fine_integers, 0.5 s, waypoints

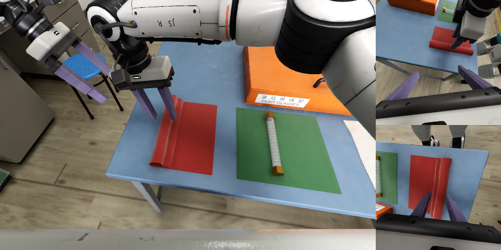R 451 70 72, -3 -22 -98, 14 97 -22, 50. L 528 234 115, -7 -56 -82, -97 -15 19, 128. Base. Head 0 55. Camera 142 0 460, 57 0 -82, 0 -100 0
45059,6952,7184,-2229,-30994,3424,4967,52792,23434,11515,20141,-16349,4226,12800,0,0,0,-8,9592

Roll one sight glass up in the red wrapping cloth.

45336,7491,5144,-2245,-30921,3941,4641,52787,23420,11509,20141,-16350,4225,12800,0,-7,1,-2,9589
